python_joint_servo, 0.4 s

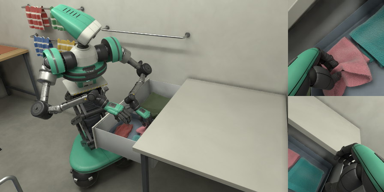R joints 49 32 -47 113 38 -59 25, 538 7 237, 15 26 -95, 80 54 27, 60, tips 15 10 125, 21 84 126, 4 84 125, -12 85 121, -28 86 109. L joints 28 50 -58 116 -5 -79 91, 453 216 37, 10 6 -99, -89 -44 -12, 0, tips 17 -45 121, 22 -61 126, 4 -58 125, -12 -53 122, -28 -55 109. Torso joints 181. Base. Camera 1454 -457 976, -72 48 -50, 57 82 -4
right.servo_j([0.855, 0.566, -0.820, 1.968, 0.668, -1.027, 0.438])
right.gripper.move(0.060)
right.move_thumb(0.015, 0.010, 0.125)
right.move_index(0.021, 0.084, 0.126)
right.move_middle(0.004, 0.084, 0.125)
right.move_ring(-0.012, 0.085, 0.121)
right.move_little(-0.028, 0.086, 0.109)
left.servo_j([0.492, 0.875, -1.016, 2.021, -0.088, -1.373, 1.588])
left.gripper.move(0.000)
left.move_thumb(0.017, -0.045, 0.121)
left.move_index(0.022, -0.061, 0.126)
left.move_middle(0.004, -0.058, 0.125)
left.move_ring(-0.012, -0.053, 0.122)
left.move_little(-0.028, -0.055, 0.109)
torso.move(0.181)
base.move(0.000, 0.000, 0.000)

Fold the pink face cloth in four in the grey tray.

right.move_thumb(0.015, 0.009, 0.125)
right.move_index(0.021, 0.084, 0.125)
left.servo_j([0.462, 0.881, -1.017, 2.090, -0.080, -1.426, 1.595])
left.move_thumb(0.018, -0.059, 0.115)
left.move_index(0.020, -0.045, 0.121)
left.move_middle(0.005, -0.052, 0.123)
left.move_little(-0.028, -0.054, 0.109)
